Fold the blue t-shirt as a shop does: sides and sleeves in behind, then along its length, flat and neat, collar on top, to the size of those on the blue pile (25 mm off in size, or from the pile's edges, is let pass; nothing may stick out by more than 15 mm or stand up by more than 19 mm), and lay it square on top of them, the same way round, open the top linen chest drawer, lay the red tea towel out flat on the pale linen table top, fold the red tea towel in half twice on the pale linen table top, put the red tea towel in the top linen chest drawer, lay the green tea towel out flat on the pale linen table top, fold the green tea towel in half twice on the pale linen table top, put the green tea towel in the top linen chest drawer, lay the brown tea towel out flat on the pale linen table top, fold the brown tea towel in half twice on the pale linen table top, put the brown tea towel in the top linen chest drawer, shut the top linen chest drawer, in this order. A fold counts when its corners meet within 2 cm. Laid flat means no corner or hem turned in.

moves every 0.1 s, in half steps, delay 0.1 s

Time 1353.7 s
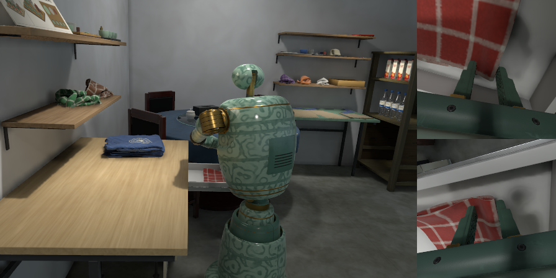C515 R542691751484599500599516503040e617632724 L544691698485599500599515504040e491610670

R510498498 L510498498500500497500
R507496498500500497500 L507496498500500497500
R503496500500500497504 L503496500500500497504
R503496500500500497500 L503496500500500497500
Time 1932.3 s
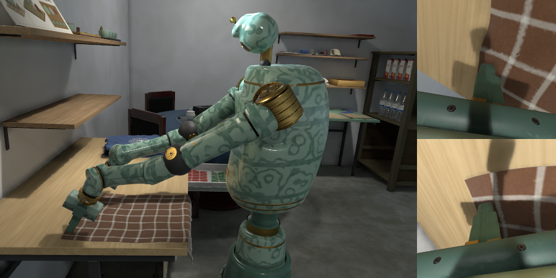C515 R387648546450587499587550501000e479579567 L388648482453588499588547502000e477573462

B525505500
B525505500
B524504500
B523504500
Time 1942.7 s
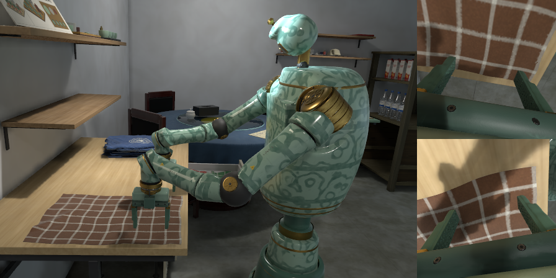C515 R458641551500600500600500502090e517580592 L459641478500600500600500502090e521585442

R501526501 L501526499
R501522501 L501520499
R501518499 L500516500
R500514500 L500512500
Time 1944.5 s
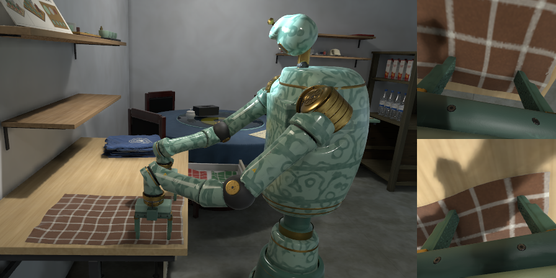C515 R461649551500600500600500502090e519583592 L462649478500600500600500502090e524588441

R518504501 L516502501
R518504501 L516502501
R517504502 L517502500
R517504502 L517502500
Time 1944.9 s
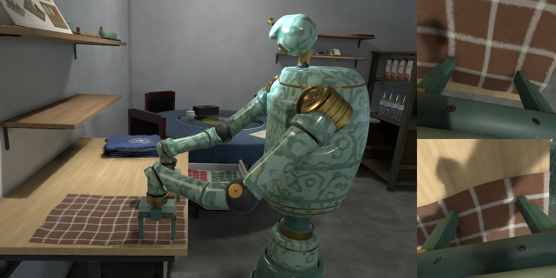C515 R464649551500600500600500502090e521584594 L465649478500600500600500502090e526589439

R518504501 L517502500
R518504501 L518502501
R517504500 L518502501
R516504501 L517502500
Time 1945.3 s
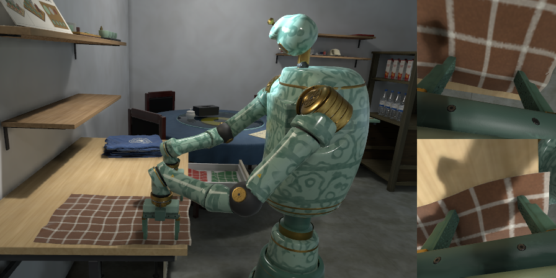C515 R467649551500600500600500502090e523585596 L469649478500600500600500502090e528591438

R517504502 L516502498
L511502500
hold
R503504500
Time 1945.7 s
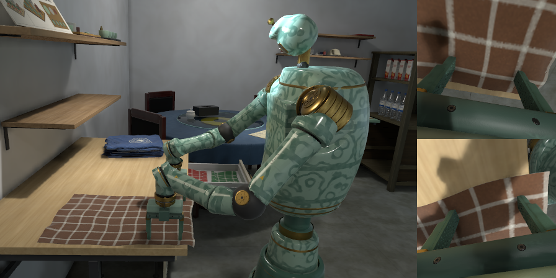C515 R469649551500600500600500502090e524586597 L471649478500600500600500502090e530591437

hold
hold
R501494501 L501492501
R501484501 L501482501
R500474500 L500476500
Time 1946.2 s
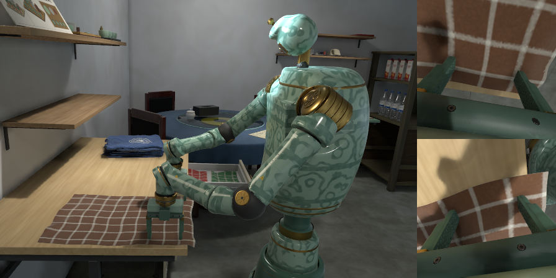C515 R470648551500600500600500502090e524585598 L471647478500600500600500502090e529591436

R500472500500500503497 L501474499500500503497
R503470503500500511500 L503472497500500511500
R506468503499500518500 L506470497501500520500
R514466505499500524500 L514468497499500524500
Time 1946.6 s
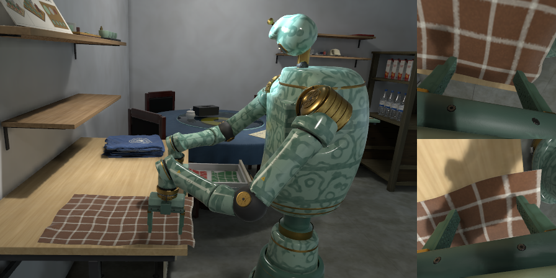C515 R470641551493600500600507502087e525584602 L471641478492600500600508502087e531592433

R520466508499500527495 L520466494498500526495
R527468509501500525500 L527468492498500526500
R530470509499500524500 L530472492501500525500e543516469
R533478509499500524500 L531478491501500525500
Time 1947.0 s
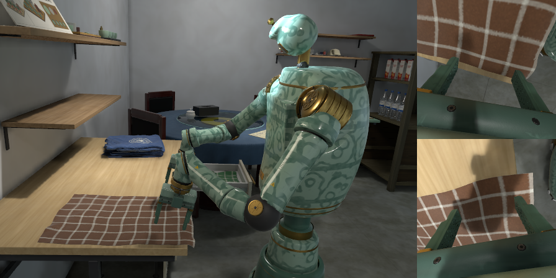C515 R475634553474596500596526502082e532585611 L476634477473596500596527502082e539594425

R534484510499500527495 L532484492499500527495
R534492510499500530500 L535492492498500528500
R538496509499500530497 L539498493498500531497
R544500509501500531500 L545502493499500533500
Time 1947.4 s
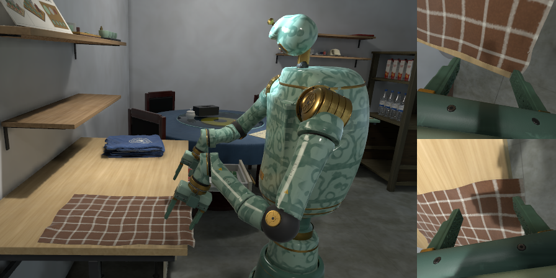C515 R482632555454589499589546502074e542586619 L484632475454589499589546502074e550597418

R548502510499500533497 L549502492499500533497
R548504510499500533500 L546502492499500533500
R546504510498500534497 L545504493499500533497
R534504508500500535500 L535506495498500534500
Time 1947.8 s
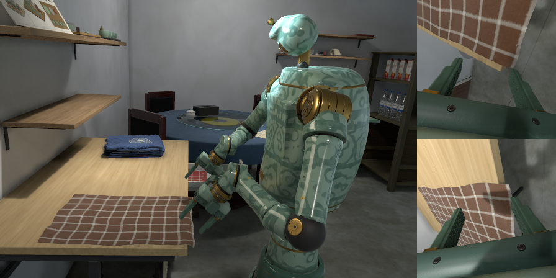C515 R492633557434575498575566501068e555587625 L494632474434575499575566502068e563596410

R526504505499500533500 L525506497498500534500
R514510502501502528500 L513510498499500530500
R507516501499500524500 L506514500499500524500
R503522500499500521500 L503522500499500521500
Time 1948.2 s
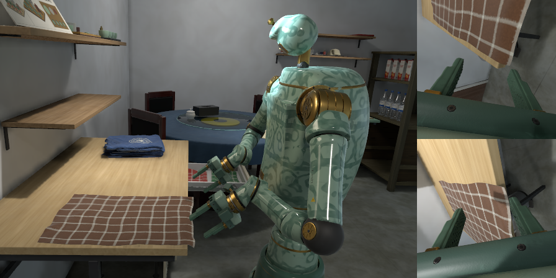C515 R496635558420560498560580501068e563588626 L497635473419559498559581501068e569596408

R503528500501500523497 L503530500499500521497
R503534500501500523500 L501536499499500521500
R503540500499500521500 L501540499499500521496
R500546500501500520500 L501544499499500521500e502508516
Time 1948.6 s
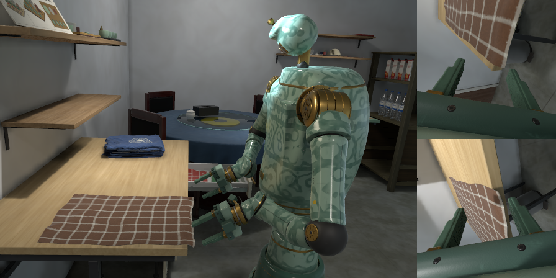C515 R496642558411546498546589501065e566591623 L498642473411546498546589501064e572597410

R500544500499500518500 L500542500501500520500e498510517
R500528500499500513500 L500528500
L500510500500500503500
hold
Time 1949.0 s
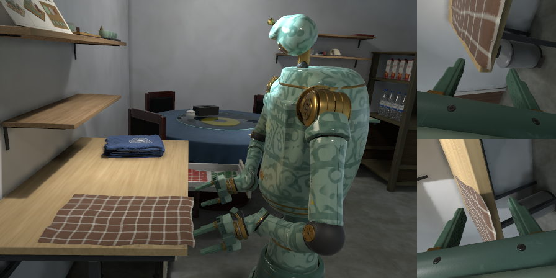C515 R496648558407537498537593500065e567594620 L498648473407538498538593501064e572599412

R501500501 L500498500
hold
hold
R487502499 L490502499
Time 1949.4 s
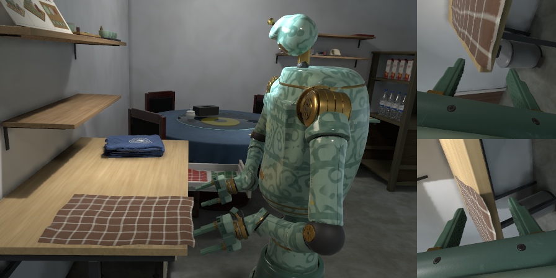C515 R496648558407537498537593501065e567594620 L498648473407538498538593501064e572599412

R474502498500500500497 L480502501
R467502499 L475504501
R469502498 L476504499500500500497
R472504498e476500494 L477504501
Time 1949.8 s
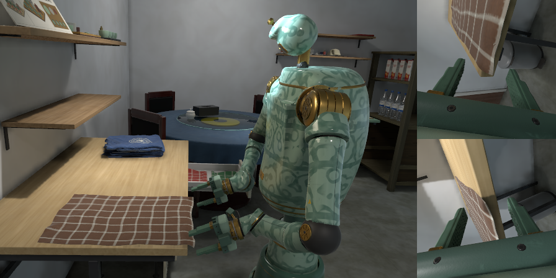C515 R490649558407537498537593500062e564594618 L493649473407538498538593501063e569599414

R472502498500500500494 L477502501500500500493
R480498501 L483498500
R490494502501500499494 L492494500500502500494
R497492500 L497490500
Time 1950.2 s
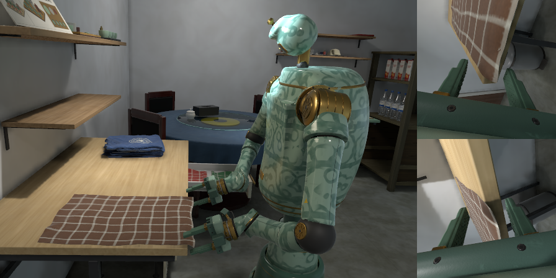C515 R486649558407538498538593501050e561594618 L489649473407538498538593501050e567599414

R497492500500500500493 L497490500500500500493
R497492500 L500492500
R500494500500500500492 L501494501500500500492
R503494500 L503496500
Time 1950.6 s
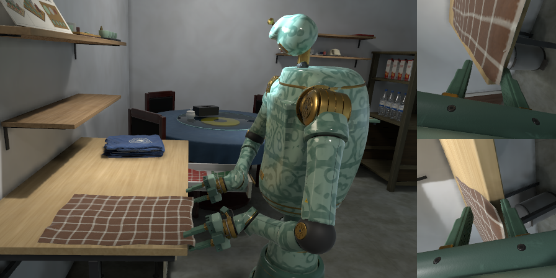C515 R485647558407538498538593501035e561594618 L489647473407538498538593501035e567599414

R504494498500500500493 L503494500500500500493
R503496500 L503494500
R503496500500500500492 L503496500500500500493
R504500501 L503500500
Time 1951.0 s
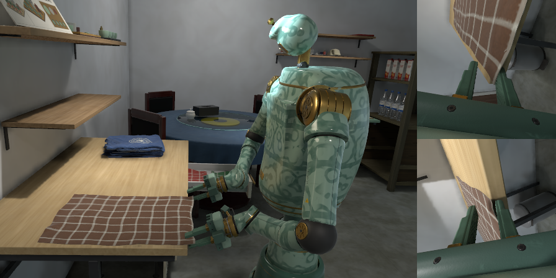C515 R486646558407538498538593501020e561594619 L490646473407538498538593501021e567599413

R506504500500500500493 L503502500500500500492
L503504500
R503504500500500500495 L506506500500500500495
R503506500 L506506500
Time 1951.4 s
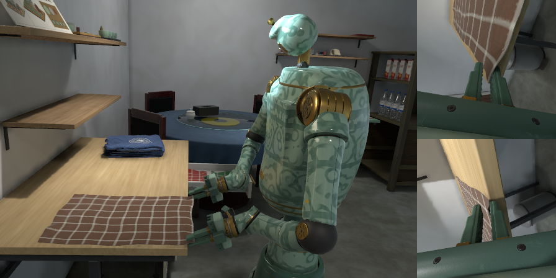C515 R487647558407538498538593501006e562594619 L490647473407538498538593501006e568599413

R504506498500500500494 L503506500500500500495
R503506500 L503506500
R503504500 L504508501500500500500
R503502500
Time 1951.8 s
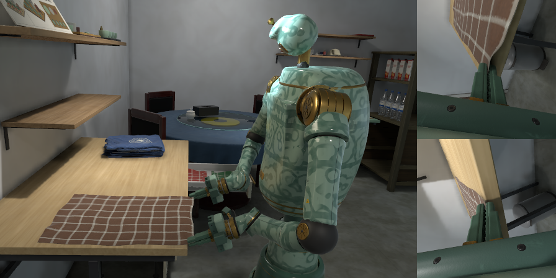C515 R487649558407538498538593501002e562594618 L491648473407537498537593501002e568599414

hold
hold
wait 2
R494494500 L500500500500500494500
R490486499500500497500 L494494500501500493500
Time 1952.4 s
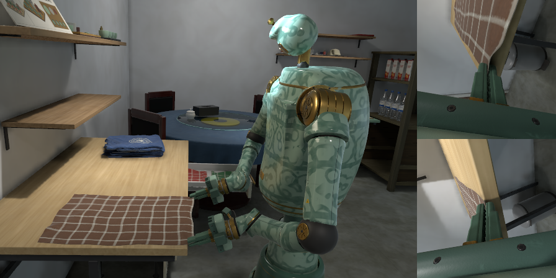C515 R488649558407538498538593501002e562594618 L491648473407536498536593501002e568599414

R487482499500500494500 L489486500501500493500
R486480500500500494500 L484480499500500494500
R482476499500500492500 L482476499500500492500
R479474499500500489500 L479474499500500489500
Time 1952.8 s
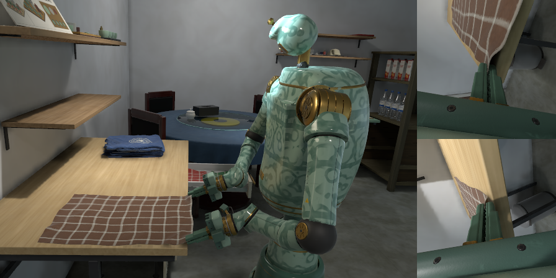C515 R485645558409541498541591501002e560593620 L488645473409541498541591501002e566598412

R473470499501500487500 L473470499501500487500
R469466501501500487500 L470468499501500487500e470488491
R467464499500500489500 L467466499501500487500
R467464499500500489500 L465464500500500486500
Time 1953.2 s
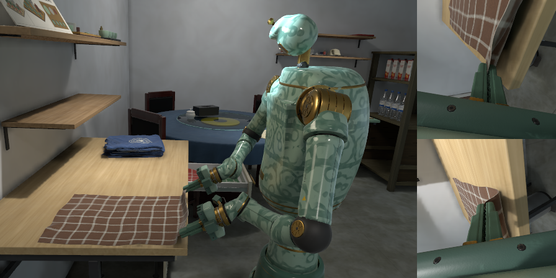C515 R479639557413549499549587501002e555590621 L483639473413549498549587501002e561596411

R467466499500500486500 L466464501500500486500
R467466499500500486500 L469466501500500486500
R467468499501500484500 L470468499501500484500
R470472499501500482500 L470470499502500483500
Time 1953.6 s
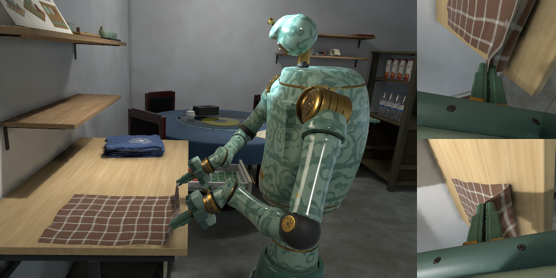C515 R472632557418558499558582501002e549587621 L475631473418558498558582501002e554594411

R472472498501500482500e459480500 L470472499501500482500
R472472498501500482500e459480497 L473474499499500480500
R472472501501500482500 L473474499499500480500
R472474501499500480500 L472472501501500482500
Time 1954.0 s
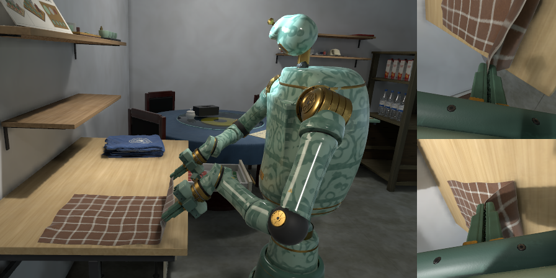C515 R465626557427568499568573501002e540583620 L469626473427568499568573502002e547592414

R473474499499500480500 L472472501501500482500
R473476499499500480500 L473474499501500482500
R473476499501500482500 L473476499499500480500
R475478501501500482500 L476478499500500483500
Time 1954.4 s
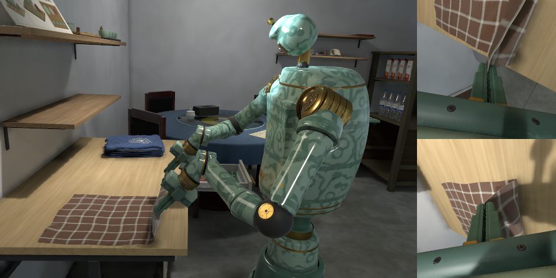C515 R459621557437578499578563501002e533580618 L463620473437578499578563502002e539590417

R483484500 L484484499500500489500
L494494500
R501498499500500500500
hold
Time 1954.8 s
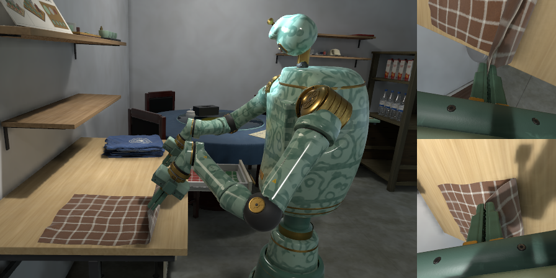C515 R456618557443582499582557501002e530578616 L460618473443582499582557502002e536589419

hold
hold
B503500500
B506500500
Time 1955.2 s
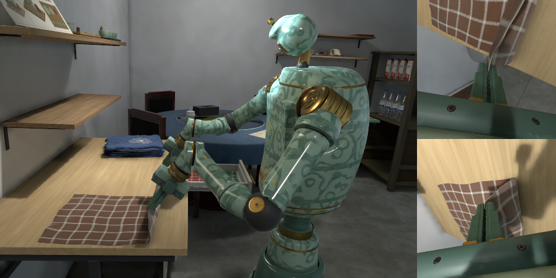C515 R456618557443582499582557501002e529578616 L460618473442582499582558502002e535589419

B509500500
B513500500
B516500500
L500500500 B518500499
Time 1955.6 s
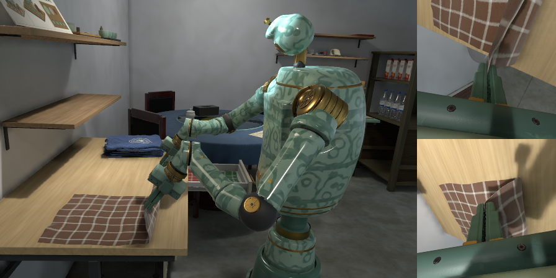C515 R452618557443582499582557501002e524578616 L456618473442582499582558502002e530589419

B520500499
B523500500
B525500500
B527500499
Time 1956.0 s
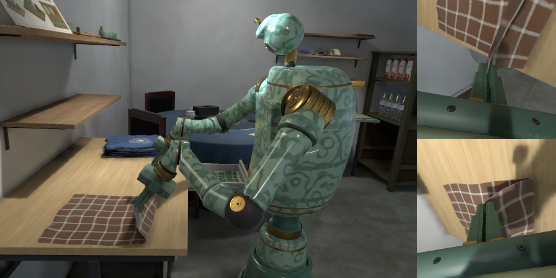C515 R443618557443582499582557501002e515578616 L447618473442582499582558502002e520589419

B528500499
B529501500
B530501500
B530500499
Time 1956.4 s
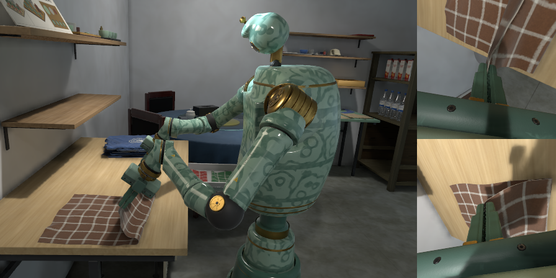C515 R431618557443582499582557501002e503578616 L434618472442582499582558501002e508589418

B530500499
B530500500
B529500500
B528500499
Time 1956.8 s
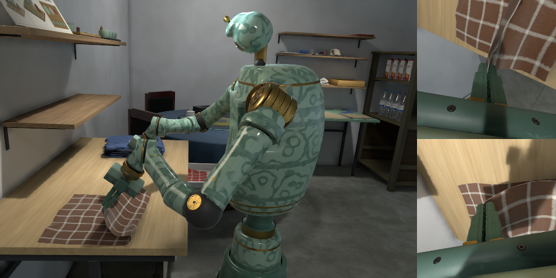C515 R418618557443582499582557501002e490578616 L422618472442582499582558501002e495589418

B526500499
B524500500
B523500500
B521500500
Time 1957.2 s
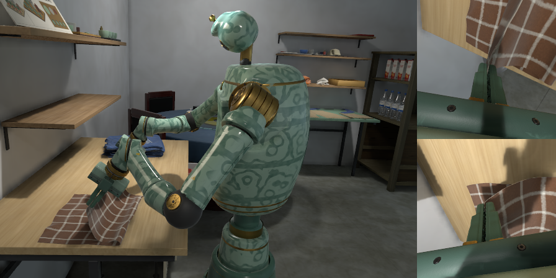C515 R407618557443582499582557501002e480578615 L411618472442582499582558501002e485589418

B518500499
B515500499
B512500500
B509500500
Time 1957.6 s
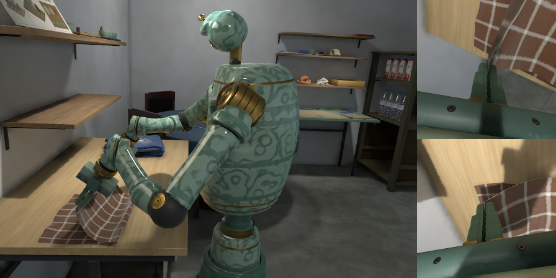C515 R400618557443582499582557501002e473578615 L403618473442582499582558501002e478589418

B506500500
hold
hold
hold
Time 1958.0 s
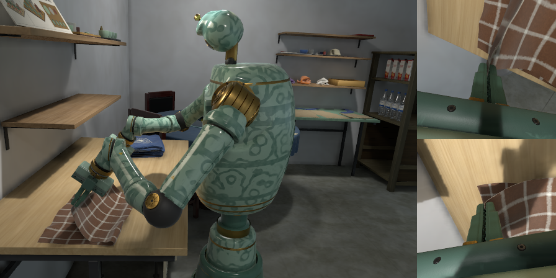C515 R398618557443582499582557501002e472578615 L401618473443582499582557501002e476589418

hold
hold
R487514496501500493500 L489514497501500493500
R474526495500500486500 L477526495500500486500
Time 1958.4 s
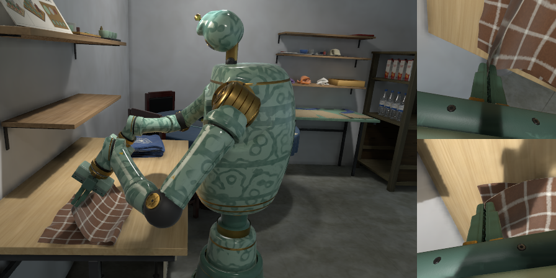C515 R398618557443582500582557501002e471578614 L401618472443582499582557501002e476588418

R467532494500498483500 L470534494501500482500
R467532494500498483500 L472534495501500482500
R469532492500498483500 L474532495500500483500
R469530492501500484500 L473530494501500484500
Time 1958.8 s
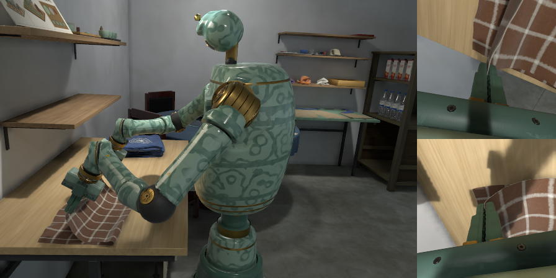C515 R391626555454589499589546502002e465578608 L395626471454589499589546501002e470587423

R470534494501500484500 L474534495501500484500
R473536494500500486500 L476536494500498486500
R474534495500500489500 L479536496500500489500
R477532495500500489500 L480532498500500489500
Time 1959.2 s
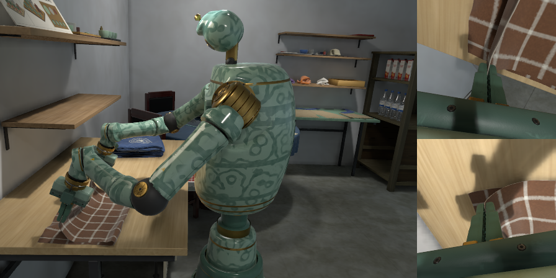C515 R385633554464593499593536502002e460578599 L389633470464593499593536502002e466585428

R477530495500500489500 L482530496501500487500
R479526496501500487500 L482526496501500487500
R480524498501500487500 L483522498501500487500
R483520498500500489500 L484518499500500489500
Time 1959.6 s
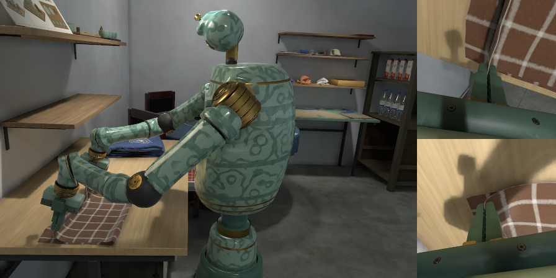C515 R380640553474596499596526502002e455576589 L385640469473596500596527502002e461582434

R484516499500500492500 L486516500500500492500
R484512499501500493500 L487514499500500492500
R486512500501500493500 L487510499500500494500
R487510499501500496500 L489508500500500494500
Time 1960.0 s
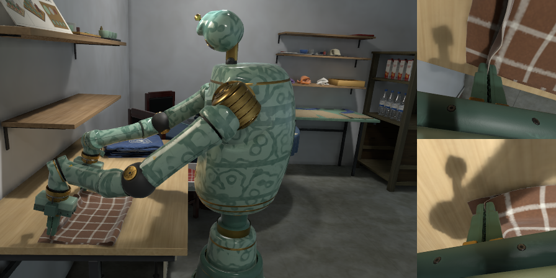C515 R376644553480598499598520502002e451573581 L382644469480598500598520502002e457579440

R490508499501500496500 L490506499500500494500
R492506500500500494500 L493504502500500494500
hold
L499500501
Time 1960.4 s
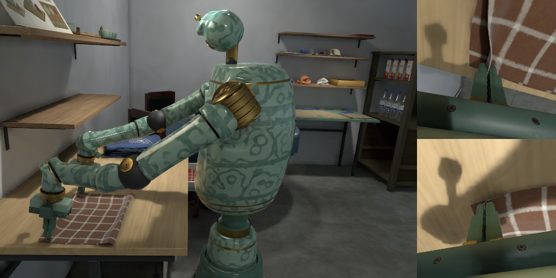C515 R374646553484599499599516502002e449570574 L380645469484599500599516502002e454576444

hold
hold
R496498499501500501510 L496498499500500503510
R490496499502500504521 L491496497500500503521
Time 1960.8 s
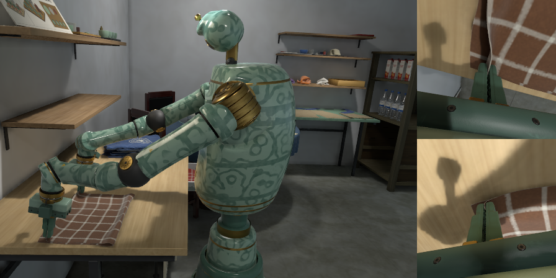C515 R374646553484599499599516502002e449570574 L379645469484599500599516502002e454576444

R487494499500500506500 L489494500502500504500
R487494502499500504512 L487494502500500506512
R489494500499500504500 L489494500
R489496500500500506511 L489494500499500504511
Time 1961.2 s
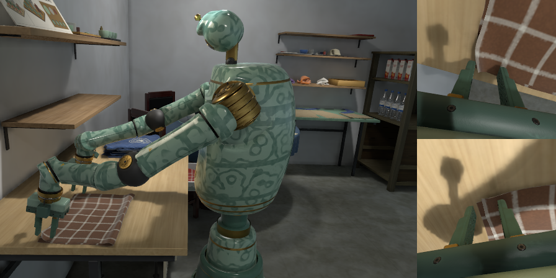C515 R371645553481598499598519502035e448569573 L377644469481598500598519502035e453575445

R489496500500500506500 L489496500500500506500
R490494499500500506500 L489496500500500506500
R493494499 L493496499
R497496500500500503504 L497496500500500503504
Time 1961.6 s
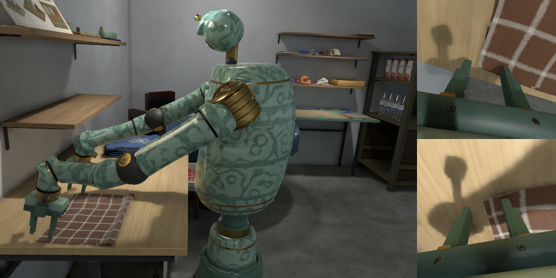C515 R369644552477597499597523502046e448568572 L374644469478597500597522502046e453574446

R497496500500500503500 L497496500
R499494501500500503500 L500492500500500503500
R500478500 L501478501500500503500
R504464501500500503500 L504464498500500503500
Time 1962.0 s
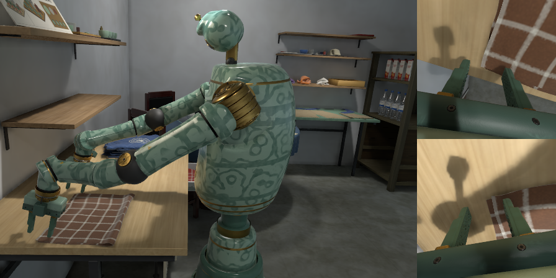C515 R368643552476597500597524502050e448569575 L374642469476597500597524502050e453575444

R506456500 L504458498500500503500
R504456501500500503500 L503456500500500503500
R503456500 L503456500
R503458500499500501503 L503456500500500503503
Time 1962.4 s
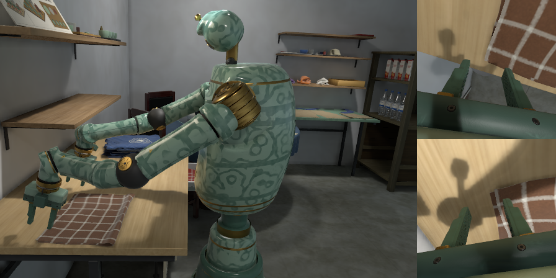C515 R369634553473596500596527502050e449569582 L374634469474597500597526502050e454575439

R504456498499500501500 L503456500
R507458501500500500507 L506458500500500500507
R521460498501500496500 L518460501500500497500
R538462498500500492507 L533464503500500492507
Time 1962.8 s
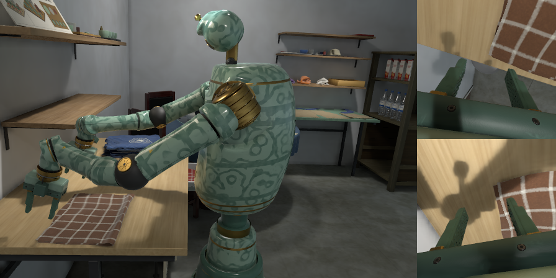C515 R370625552473596499596527502060e449568587 L375624469473596500596527502060e455574436

R547464497500500489500 L541466503500500489500
R547466497501500487508e503492525 L541464506501500487508
R545466496501500487500e501488523 L541464506501500487500
R547464497501500487508 L541466503500500486507
